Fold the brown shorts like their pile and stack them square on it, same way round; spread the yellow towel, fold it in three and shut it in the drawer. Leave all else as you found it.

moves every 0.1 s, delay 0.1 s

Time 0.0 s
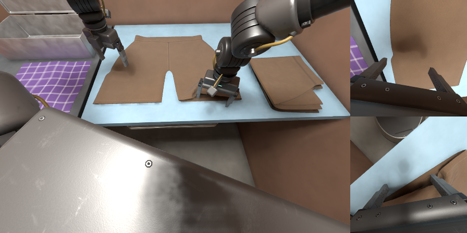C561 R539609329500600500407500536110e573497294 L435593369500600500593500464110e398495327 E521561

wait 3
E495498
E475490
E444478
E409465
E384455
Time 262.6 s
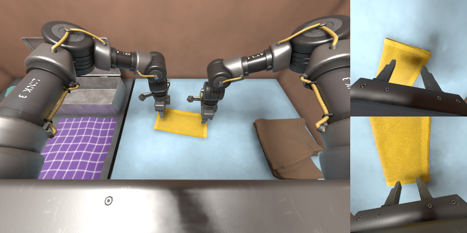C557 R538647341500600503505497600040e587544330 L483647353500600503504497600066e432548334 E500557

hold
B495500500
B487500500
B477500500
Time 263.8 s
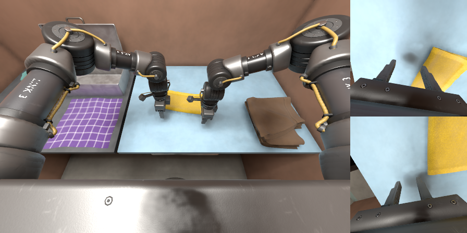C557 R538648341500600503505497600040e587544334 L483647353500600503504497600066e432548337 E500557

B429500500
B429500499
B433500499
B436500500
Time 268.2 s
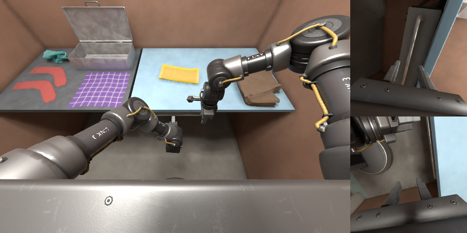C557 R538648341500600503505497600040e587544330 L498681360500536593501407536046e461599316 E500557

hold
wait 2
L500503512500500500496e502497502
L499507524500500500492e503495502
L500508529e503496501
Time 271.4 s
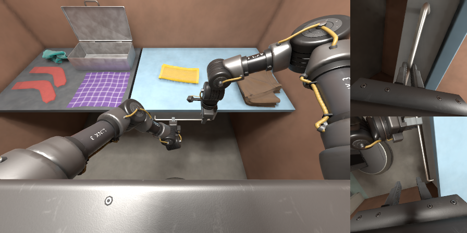C557 R538648341500600503505497600040e587544329 L497686364500537593500407537012e456601315 E500557

hold
hold
hold
L500497489500500500500
L500497483
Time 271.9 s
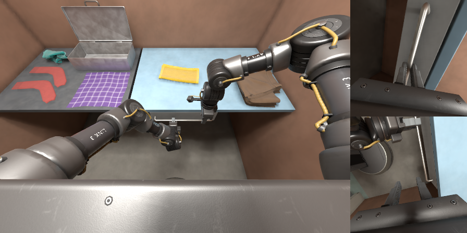C557 R538648341500600503505497600040e587544329 L497686364500537593500407537012e456601316 E500557

L500497476499500500500
L500497472498500500500
L500497469498500500500
L500497467498500500500
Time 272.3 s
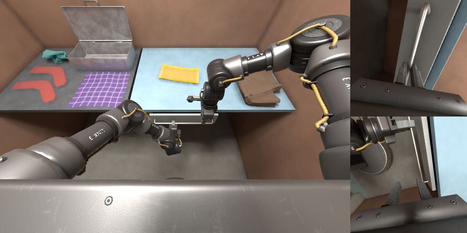C557 R538648341500600503504497600040e587544329 L497686356500539592500408539012e455602315 E500557

L500497466498500500500
L500498465498500500500
L500498464498500500500
L500498463497500500500
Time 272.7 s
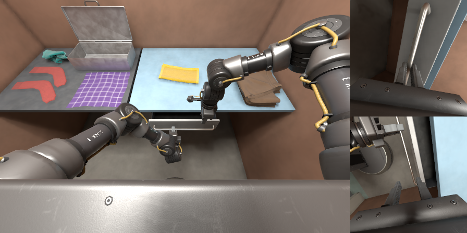C557 R538648341500600503505497600040e587544329 L497687345500541591500409541012e452605314 E500557

L500498463497500500500
L500498464497501500500
L500498464497501500500
L500498465497500500500
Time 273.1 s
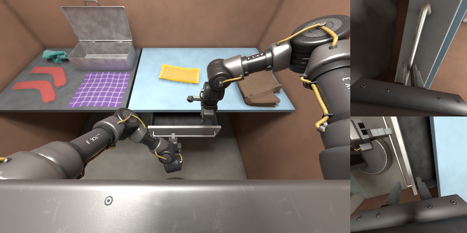C557 R538648341500600503505497600040e587544329 L497687333500545590500410545012e449609311 E500557

L500498467
L500498469498500500500
L500498471498500500500
L500498475498500500500
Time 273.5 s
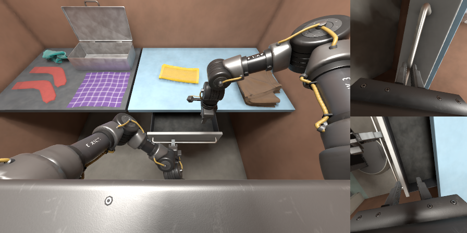C557 R538648341500600503505497600040e587544330 L497687323500547588500412547012e447614308 E500557

L500498482
hold
hold
hold
L500498488499501500500
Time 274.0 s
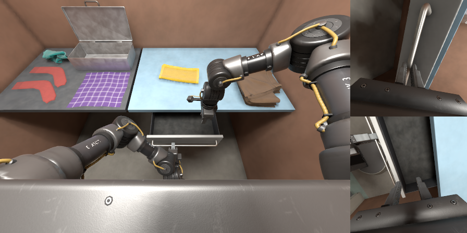C557 R538648341500600503505497600040e587544330 L497687319500548588500412548012e447616306 E500557

L500498483498501500500
L500498479e499505496
L500498478498500500500
L500498478
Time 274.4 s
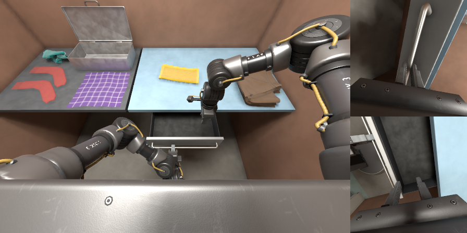C557 R538648341500600503504497600040e587544330 L497687315500549587500413549012e446617305 E500557

L500498478498500500500
L500498479
L500498481
L500498485499501500500
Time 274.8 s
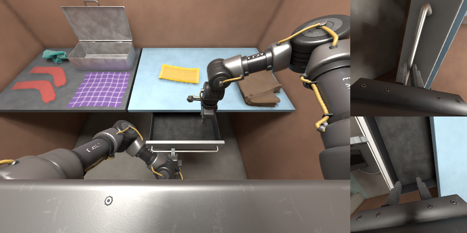C557 R538648341500600503505497600040e587544330 L497687309500550586500414550012e446619303 E500557

hold
hold
hold
L500498489499500500500
L500498485
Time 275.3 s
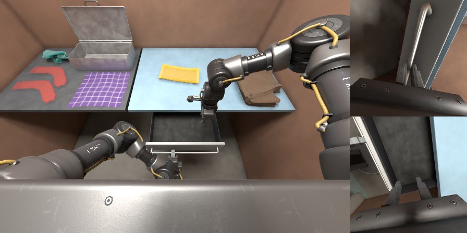C557 R538648341500600503505497600040e587544330 L497687308500551586500414551012e446620302 E500557

L500498481498500500500
L500498481
L500498482
L500498483499501500500
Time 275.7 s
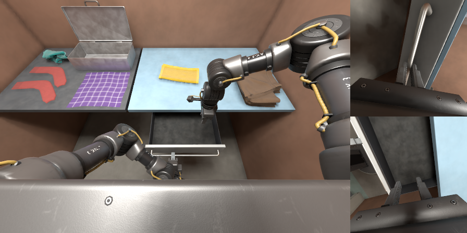C557 R538648341500600503505497600040e587544330 L497687304500552585500415552012e446621300 E500557

hold
hold
hold
L500498495499500500524
L500498496
